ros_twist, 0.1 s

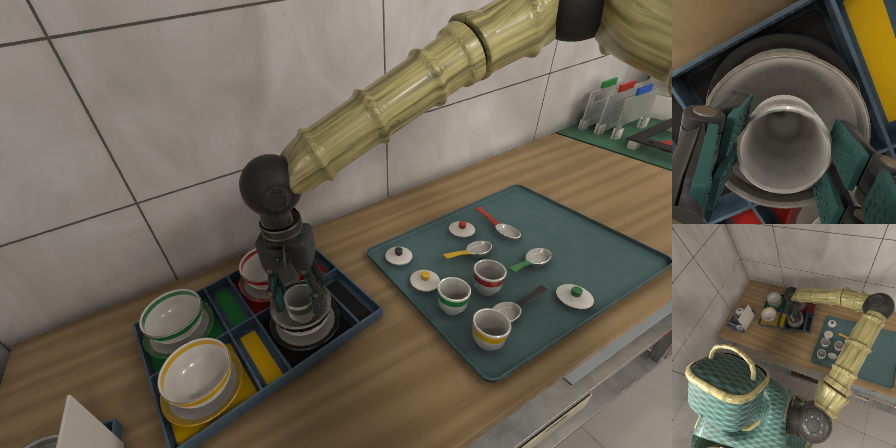R 709 -2 90, 1 0 -100, 71 70 0, 53. Base. Camera 299 162 559, 68 -43 -59, -60 -79 -11

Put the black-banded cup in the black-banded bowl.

twist: {linear: {x: -0.005, y: 0.002, z: -0.016}, angular: {x: 0.00, y: 0.00, z: 0.00}}
gripper: {position: 0.044}
cmd_vel: {linear: {x: 0.000, y: 0.000}, angular: {z: 0.00}}
